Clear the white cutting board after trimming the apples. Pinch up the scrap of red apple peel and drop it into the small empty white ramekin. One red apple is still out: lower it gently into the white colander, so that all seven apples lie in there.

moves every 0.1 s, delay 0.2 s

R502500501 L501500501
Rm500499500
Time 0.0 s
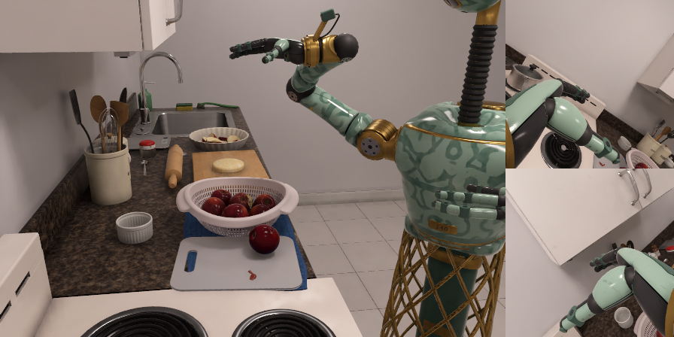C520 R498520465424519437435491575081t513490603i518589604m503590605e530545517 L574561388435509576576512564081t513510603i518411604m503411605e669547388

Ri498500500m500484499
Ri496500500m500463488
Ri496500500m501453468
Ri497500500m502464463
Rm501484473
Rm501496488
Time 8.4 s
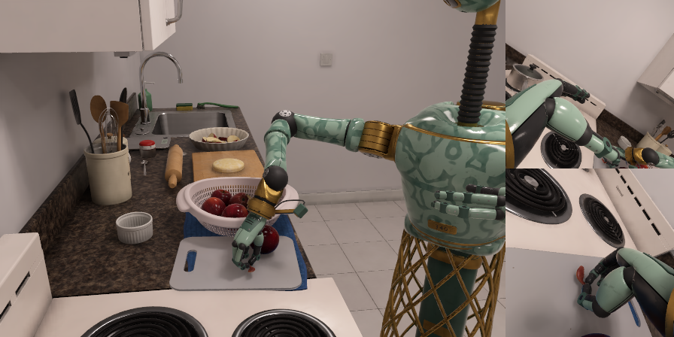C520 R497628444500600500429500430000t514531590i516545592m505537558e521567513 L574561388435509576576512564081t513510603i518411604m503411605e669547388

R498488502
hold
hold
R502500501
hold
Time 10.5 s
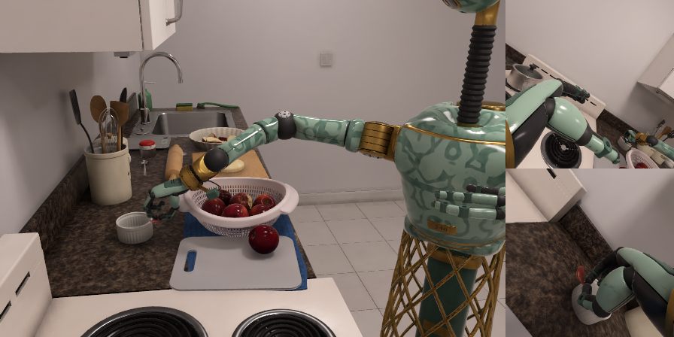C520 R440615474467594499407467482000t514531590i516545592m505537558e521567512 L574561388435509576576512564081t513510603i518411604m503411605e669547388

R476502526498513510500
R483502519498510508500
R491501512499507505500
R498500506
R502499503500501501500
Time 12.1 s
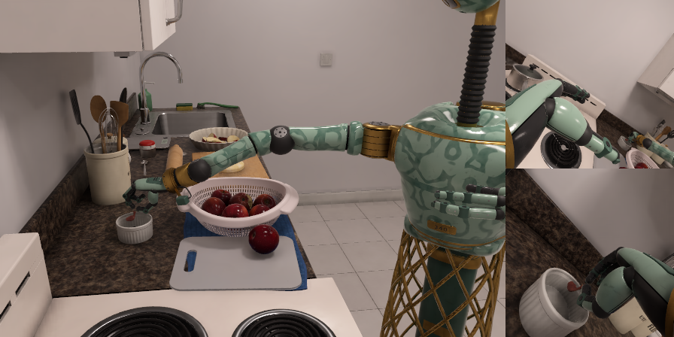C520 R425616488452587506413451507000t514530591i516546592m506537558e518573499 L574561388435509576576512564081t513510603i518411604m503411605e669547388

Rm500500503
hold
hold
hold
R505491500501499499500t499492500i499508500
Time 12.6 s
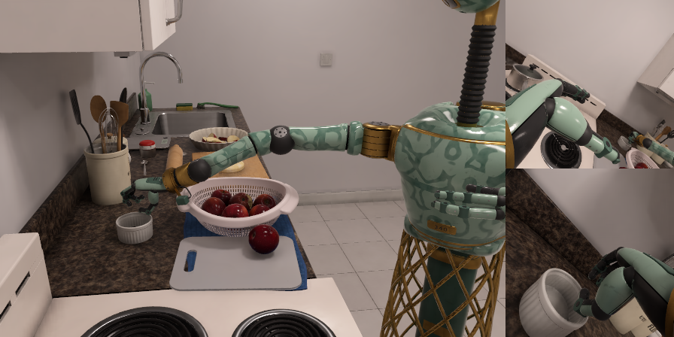C520 R424616488452587506413451507010t514523591i515555592m506537562e518573499 L574561388435509576576512564081t513510603i518411604m503411605e669547388

R507482500502497497500t498485502i498517502
R515474497504495493500t499484507i499519507
R525470493507493490500t499487506i499512505
R534474488508491488500i500505503
R540481485509490487500i500501501
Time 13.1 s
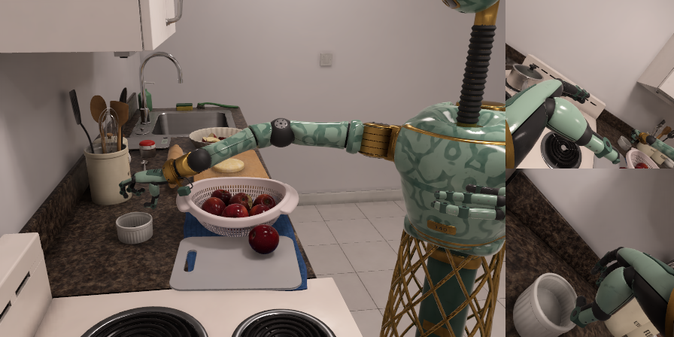C520 R427609487456590507410456501030t513511593i513570595m506537562e518568504 L573561388435509576576512564081t513510603i518411604m503411605e669547388

R543486483509490487500
R545489483509490487500
R548492482510489488500
R551494481510489489500
R553497481509490491500
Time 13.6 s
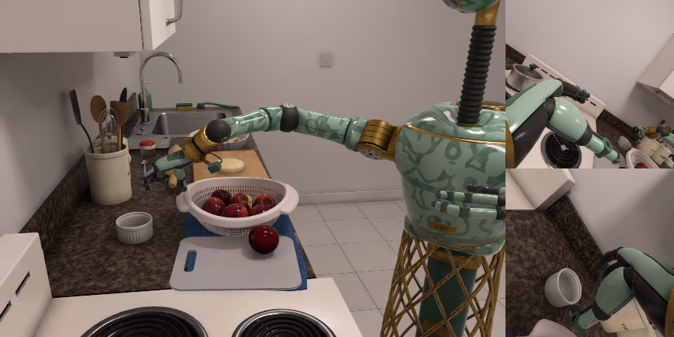C520 R448599480475596516405479479040t513503597i513576598m506537562e523563515 L574561388435509576576512564081t513510603i518411604m503411605e669547388

R553500482508491493500
R553504482507492495500
R553507482507493497500e498500497
R553510483506493499500
R553514483505493500500
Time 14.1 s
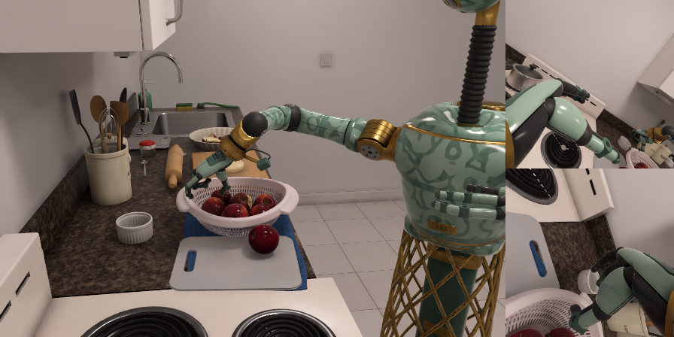C520 R475599470484595528409497459040t513503597i513575599m506537562e524564519 L574561388435509576576512564081t513510603i518411604m503411605e669547388

R551516484504494502500
R546515486503495503500
R535512489502496502500
R523509493
R512505497500499500500
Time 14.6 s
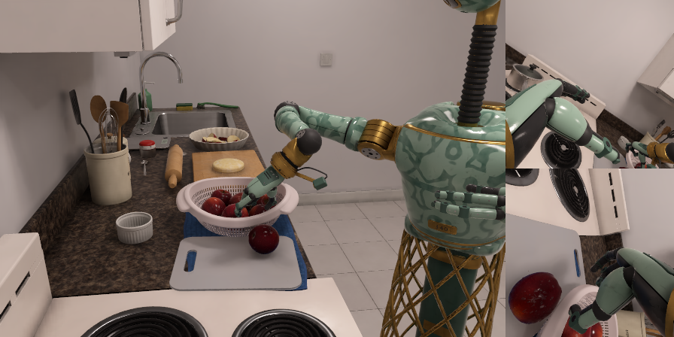C520 R502605461477591534415498448040t513503597i513575599m506537562e522561514 L574561388435509576576512564081t513510603i518411604m503411605e669547388

hold
hold
hold
hold
hold
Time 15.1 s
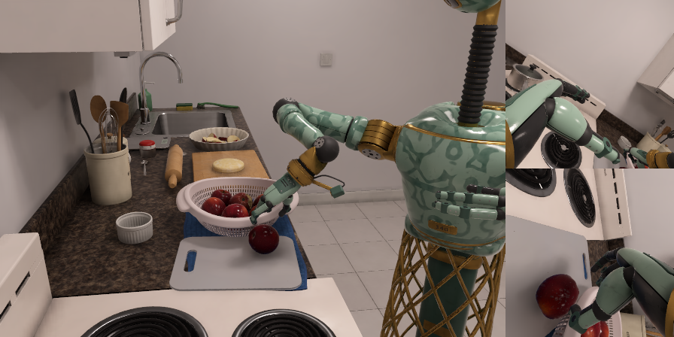C520 R508607459475590535416498446040t513503597i513575599m506537562e521558510 L574561388435509576576512564081t513510603i518411604m503411605e669547388

hold
R502499501
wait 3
Rt500499501i500501501m500500501
Rt500497503i501504503m499501510
Rt501492506i503509506m498508527
Rt502489505i504511504m498532539
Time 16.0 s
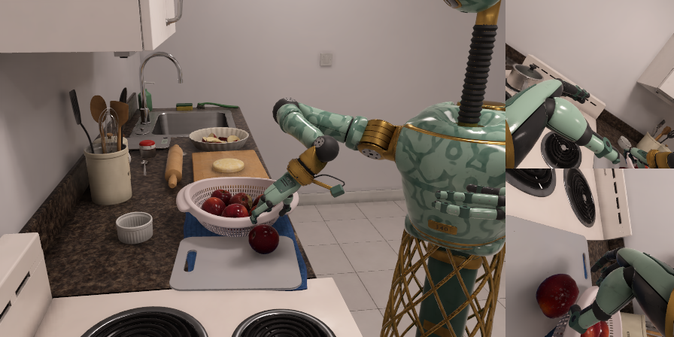C520 R508607459475590535416498446040t513503597i513576599m506537562e521558510 L574561388435509576576512564081t513510603i518411604m503411605e669547388

Rt501490503i504508502m499550532
Rt500495501m500538517
Rt499498500m501523502
Rm500511499
hold
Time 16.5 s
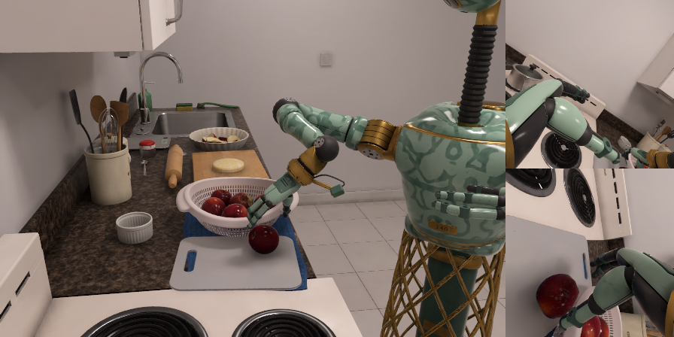C520 R508607459475590535416498446081t514490603i517589604m503579606e521558510 L574561388435509576576512564081t513510603i518411604m503411605e669547388

R500504502
R499511506
R498521509499500499500
R497530511
R497530510
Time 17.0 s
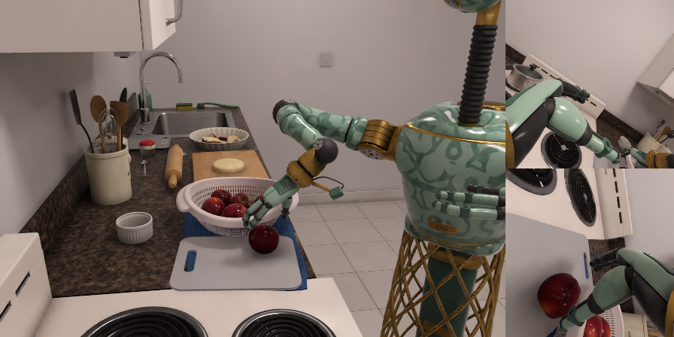C520 R507609460475590535416498446081t513490603i518589604m503589605e521560511 L574561388435509576576512564081t513510603i518411604m503411605e669547388

R498525507
R500516503
R501506501
hold
hold
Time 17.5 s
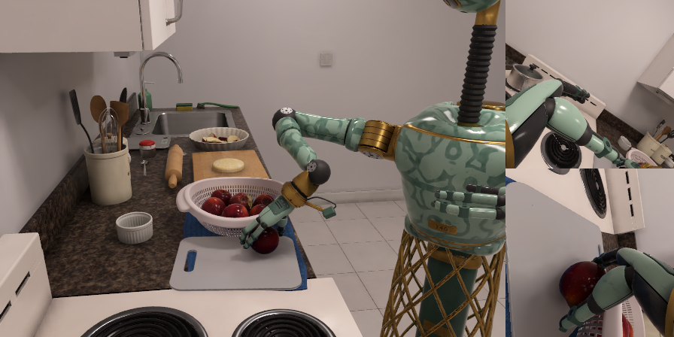C520 R506623464476591534416498446081t513490603i518589604m503589605e522566514 L574561388435509576576512564081t513510603i518411604m503411605e669547388

hold
R501500501t500508501i500488501m500492500
R501501501t500511501i500485501m500488500
Rt500514501i500487501m500488500
R501501501t499511500i500501500m500489500
R501501501t500505501i500497501m500501500
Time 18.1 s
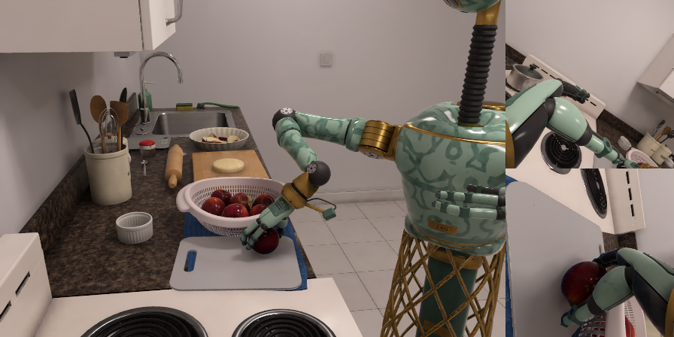C520 R506623464476591534416498446072t513496605i518579605m503583605e521566514 L574561388435509576576512564081t513510603i518411604m503411605e669547388

Rt500511501i500490500m500499500
Rt501517501i499485500m500497500
R502499500m500496500
R503496496t501520500i499485500m500493500
R505493491t501519499m500492499
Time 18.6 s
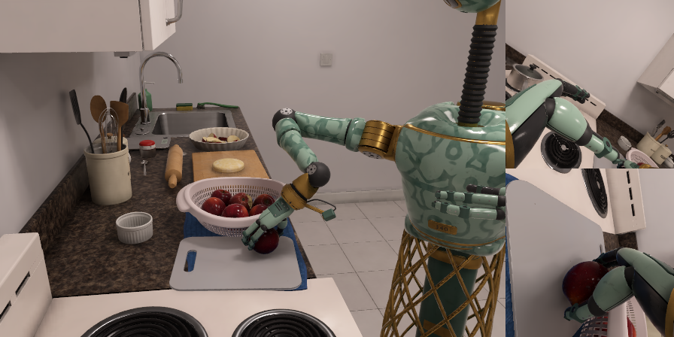C520 R506624464476591534416498446064t513501605i518576605m503578605e521566514 L574561388435509576576512564081t513510603i518411604m503411605e669547388

R508489485
R509483482
R508475484
R507471488
R505475493
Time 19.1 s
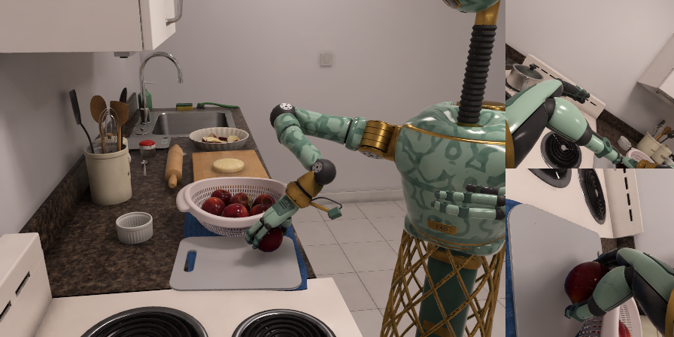C520 R508619458476591534416498446060t513503605i518574606m503577605e520560506 L574561388435509576576512564081t513510603i518411604m503411605e669547388

R503483497
R502492499
hold
hold
hold
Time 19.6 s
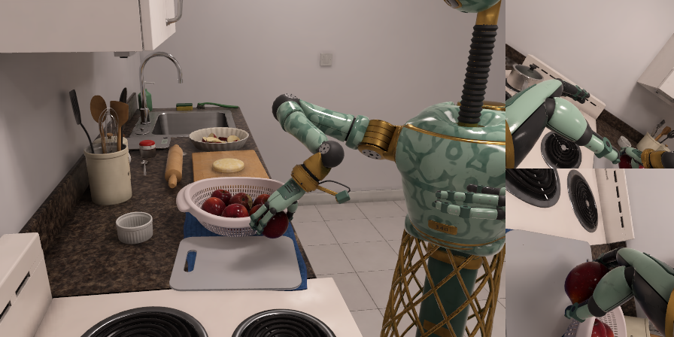C520 R510609454476591534416498446060t513502605i518574606m503576605e521554503 L574561388435509576576512564081t513510603i518411604m503411605e669547388

R500496502498502501500
R499491504496505503500e500502502
R497485507494509504500t500519499m501495500e500503506
R495481509492512505500
R492481511491513507500
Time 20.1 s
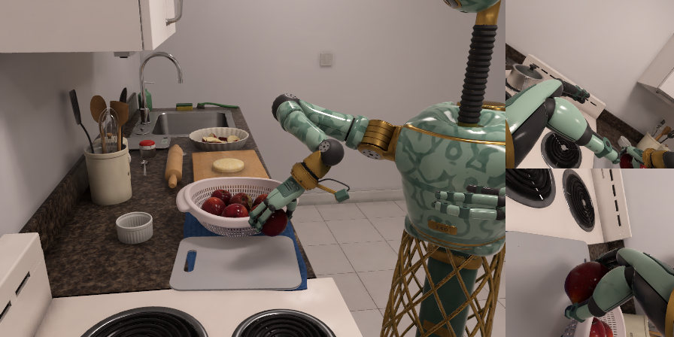C520 R509607454475591532414495449060t513502605i518574606m503576605e521555504 L574561388435509576576512564081t513510603i518411604m503411605e669547388

R489483514490514507500
R484487517490515507500
R480491520490515507500
R476496522490514508500
R473501524490514508500
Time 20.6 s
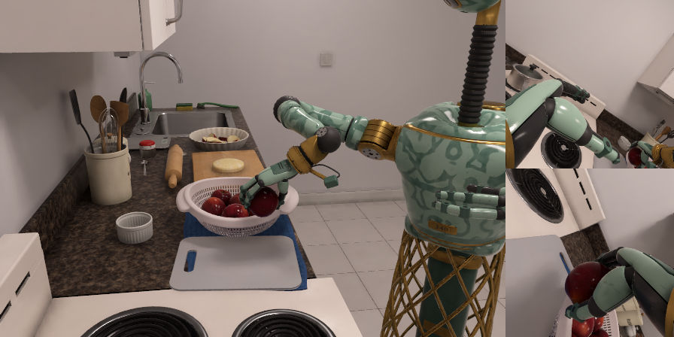C520 R503598460472593522406478474060t513503604i518574606m503577605e522558511 L574561388435509576576512564081t513510603i518411604m503411605e669547388

R471503526490515507500
R470504526490515507500
R471504526491514508500
R472506526491514508500
R475511523490515507500
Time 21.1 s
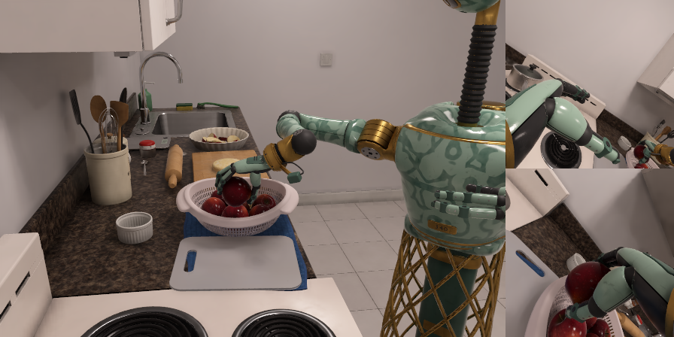C520 R487599473465593512407464506060t513503604i518574606m503577605e526570523 L574561388435509576576512564081t513510603i518411604m503411605e669547388

R480517519490514507500
R488522511493510506500
R495524505496507504500
R500518501498503502500
R502510501499501501500
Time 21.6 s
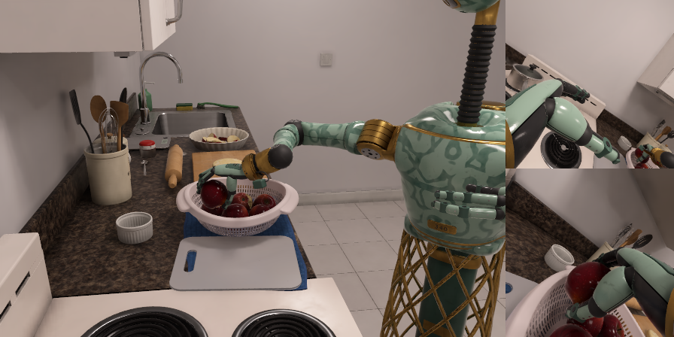C520 R474606483456590507417457535060t513503604i518574606m503577605e529576527 L574561388435509576576512564081t513510603i518411604m503411605e669547388

R503504501
hold
hold
hold
R501500500t501509500i499493500m500497500
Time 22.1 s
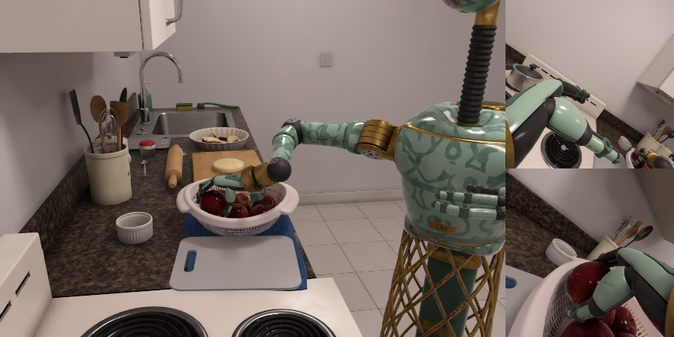C520 R474612484455589506419456539060t513503604i518574606m503577605e528576526 L574561388435509576576512564081t513510603i518411604m503411605e669547388

Rt500499500i500499500m500499500
Rt500499500i500501500m500502500
R502498501t500498500i500503500m500503500
R503493501t500497500i500503500m500504500
R503487501t500492500i500508500m500507500
R502477501t500490499i499508500m500509500
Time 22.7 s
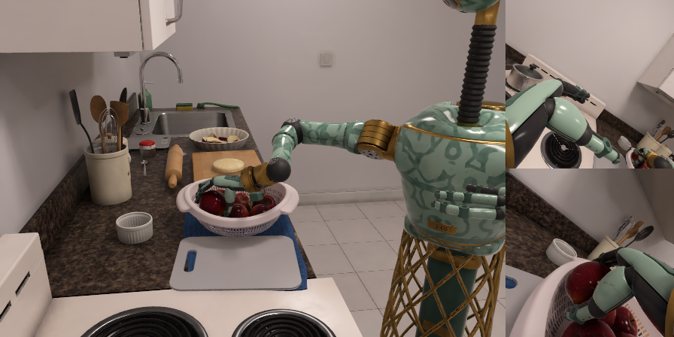C520 R474612484455589506419456539065t513501604i518577605m503579605e528575526 L574561388435509576576512564081t513510603i518411604m503411605e669547388

R501468501t500492499
R501462500t500497500i500503500m500503500
R501459500
R501458500i500501500
R501461500
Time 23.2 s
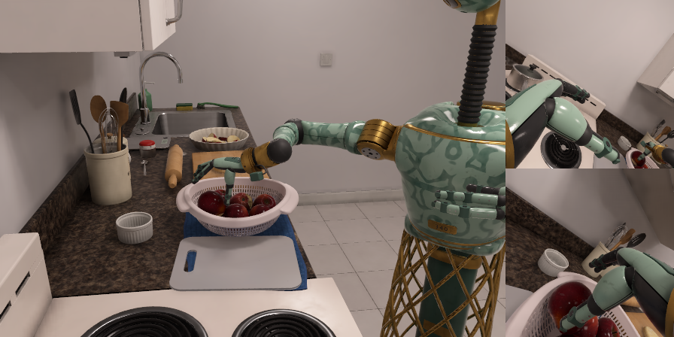C520 R474599484455589506419457539081t513490603i518587605m503588605e528575526 L574561388435509576576512564081t513510603i518411604m503411605e669547388

R502472501
R502483501
R502492501
R502497500
hold
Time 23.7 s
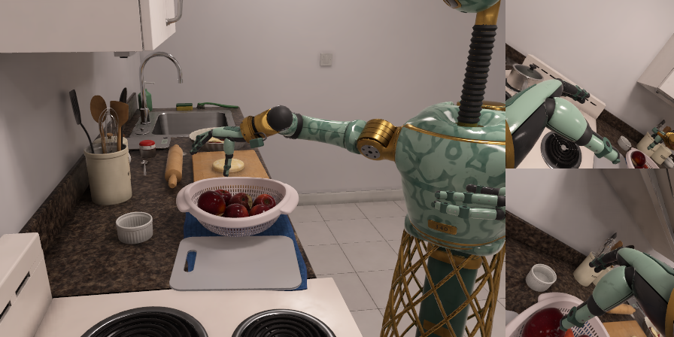C520 R474582484455589506419457539081t513491604i518587605m503588605e527570524 L574561388435509576576512564081t513510603i518411604m503411605e669547388

hold
hold
hold
hold
hold
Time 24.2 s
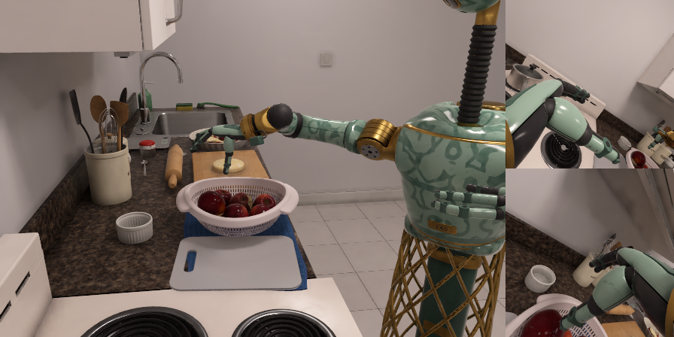C520 R474581484455589506419456539081t513491604i518587605m503588605e526570524 L574561388435509576576512564081t513510603i518411604m503411605e669547388

hold
hold
hold
hold
hold
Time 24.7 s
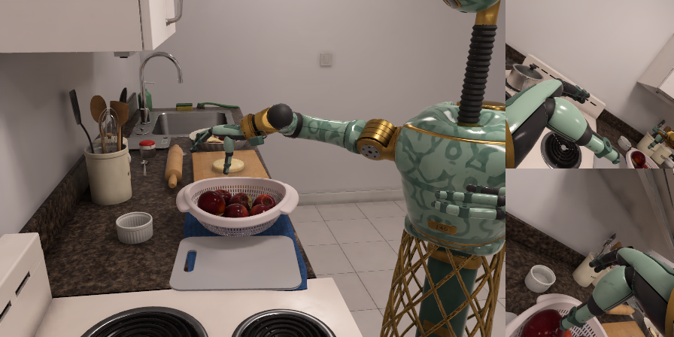C520 R474581484455589506419456539081t513491604i518587605m503588605e526570524 L574561388435509576576512564081t513510603i518411604m503411605e669547388

done
